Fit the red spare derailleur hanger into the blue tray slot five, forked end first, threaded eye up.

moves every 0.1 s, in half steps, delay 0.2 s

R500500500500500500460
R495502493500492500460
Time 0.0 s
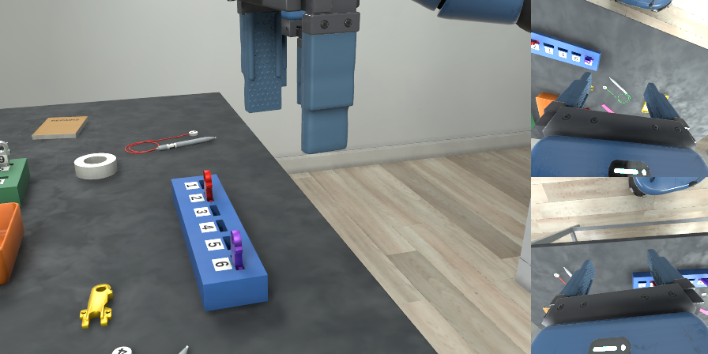C523 R508548443500600500537500407094e581514422 L504531347500600500537500407094e578497331

R488504481500478500460
R478508469500462500500
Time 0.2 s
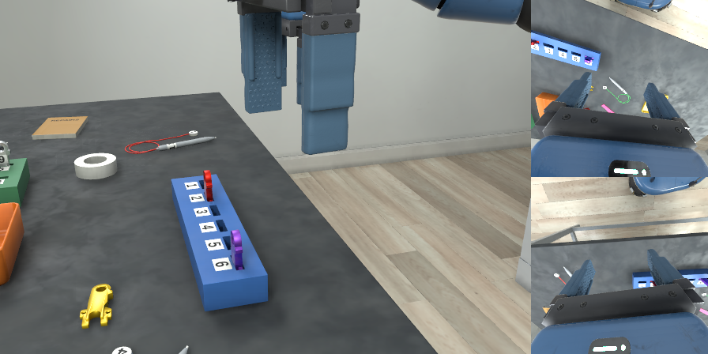C523 R508549442500600500538500407094e581514422 L504531347500600500537500407094e578497331

R468510458500450500460
R464512452500444500465
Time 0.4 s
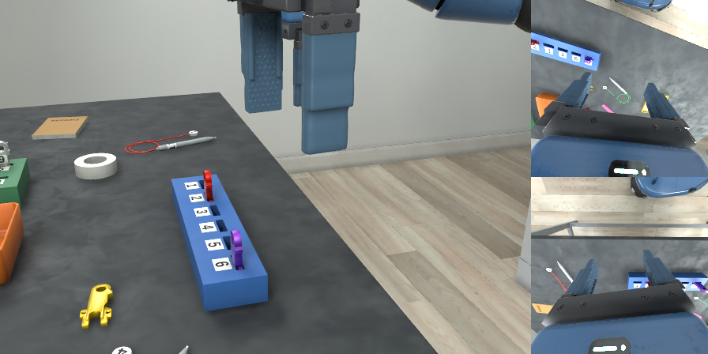C523 R506549440500600500548500412073e580514421 L504531347500600500537500407094e578497331

R464512452500442500500
R464514452498442500500
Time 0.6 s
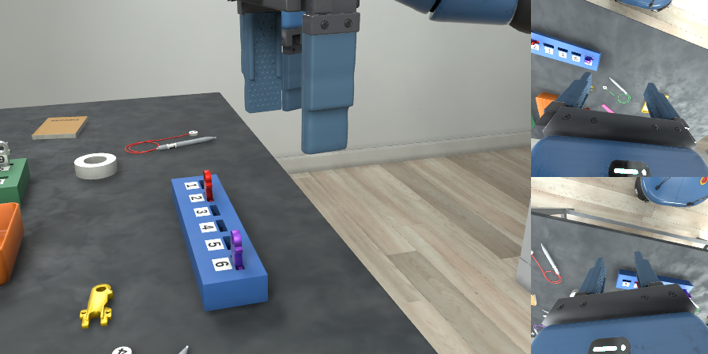C523 R502551435500600500565500424044e578514421 L504531347500600500537500407094e578497331

R464512452498444500500
R466512452500444502500
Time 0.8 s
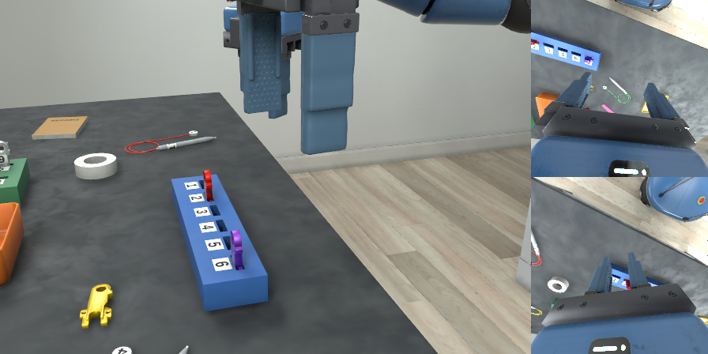C523 R498552429501600501581500441030e575513421 L504531347500600500537500407094e578497331

R463512450500442502500
R463512450498442500500
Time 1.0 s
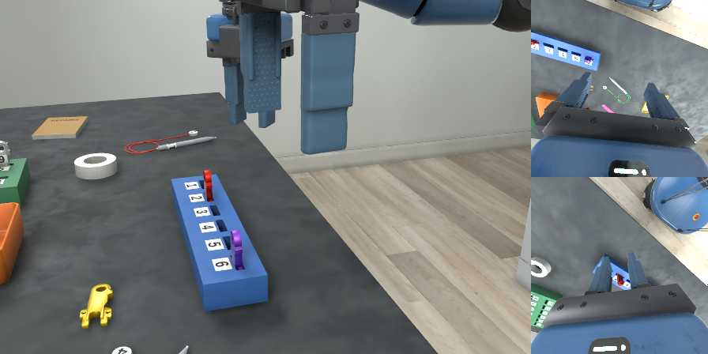C523 R494554424501600500592500460030e572513420 L504531347500600500537500407094e578497331

R464512452498442500500
R468512458500448500500
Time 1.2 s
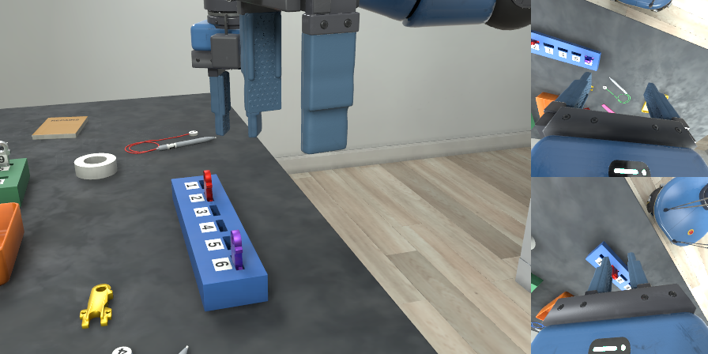C523 R490555418500600500598500482030e569512419 L504531347500600500537500407094e578497331

R473510463500458500500
R480506472498468502500
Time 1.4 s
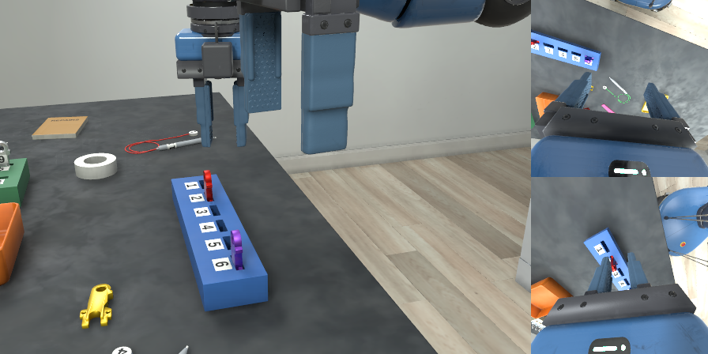C523 R486557413501600500600499504030e565511418 L504531347500600500537500407094e578497331

R488502483498478502500
R495500491500488500500
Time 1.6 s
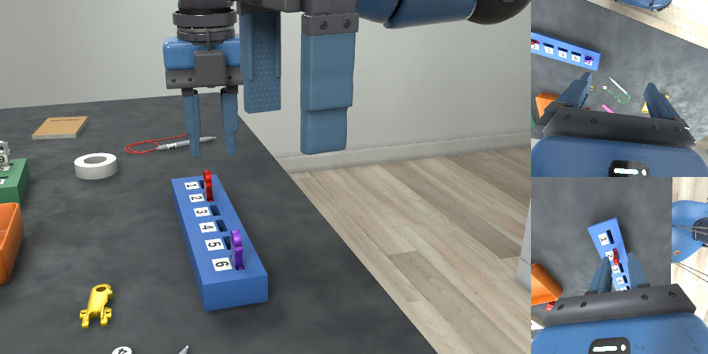C523 R483558409501600500598499519030e562510417 L504531347500600500537500407094e578497331

R498500496
hold
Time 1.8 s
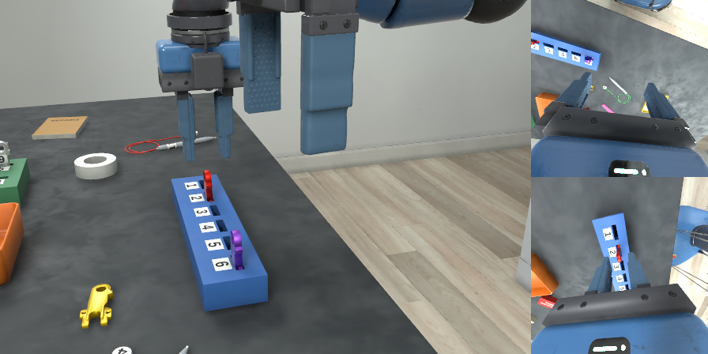C523 R482558408500600500597500526030e561510416 L504531347500600500537500407094e578497331

hold
hold
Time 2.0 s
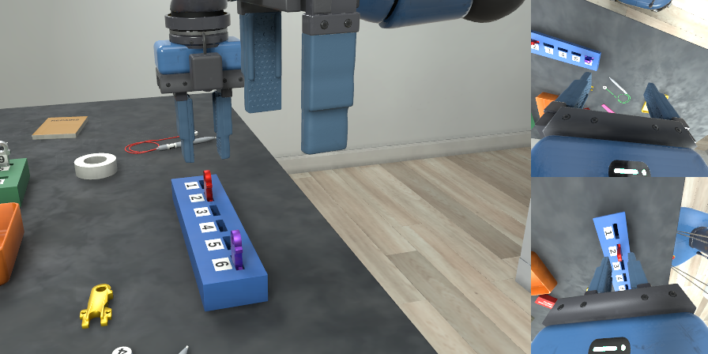C523 R481558407500600500596500527030e560509416 L504531347500600500537500407094e578497331

R502514500
R502528500500502500500
R500536500
